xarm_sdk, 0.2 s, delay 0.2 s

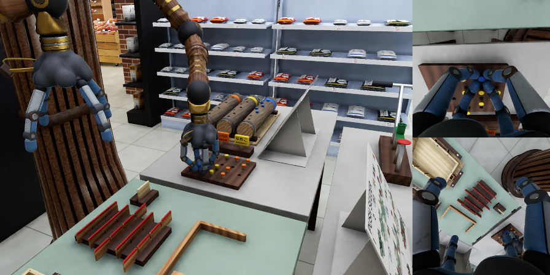R 474 -423 339, 0 0 -100, 0 100 0, 195, tips 0 -110 179, 109 0 179, 0 109 179, -109 0 179. L 576 -4 43, 0 0 -100, -68 -73 0, 19, tips 0 20 178, 19 0 177, 0 -19 177, -19 0 177. Base. Camera 1100 -882 621, -45 79 -41, 87 48 -2
right.set_servo_cartesian([473.9, -422.9, 338.8, 180.0, -0.1, 180.0])
right.set_gripper_position(850)
right.move_thumb(0.0, -109.6, 178.9)
right.move_index(109.4, 0.0, 179.0)
right.move_middle(0.0, 109.4, 179.0)
right.move_ring(-109.4, 0.0, 179.0)
left.set_servo_cartesian([576.4, -3.7, 43.2, 179.8, 0.0, -43.2])
left.set_gripper_position(84)
left.move_thumb(0.0, 20.2, 177.7)
left.move_index(18.9, 0.2, 177.0)
left.move_middle(-0.2, -18.6, 177.2)
left.move_ring(-19.3, 0.0, 177.1)
base.move(0.0, 0.0, 0.0)

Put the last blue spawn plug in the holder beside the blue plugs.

right.set_servo_cartesian([473.9, -422.8, 338.8, 180.0, -0.1, 180.0])
left.set_servo_cartesian([576.8, -2.8, 40.7, 179.9, -0.2, -43.2])
left.set_gripper_position(32)
left.move_thumb(0.0, 12.9, 179.1)
left.move_index(14.1, 0.2, 178.9)
left.move_middle(-0.2, -12.7, 179.1)
left.move_ring(-14.2, 0.0, 179.0)
base.move(-0.1, 0.0, 0.0)
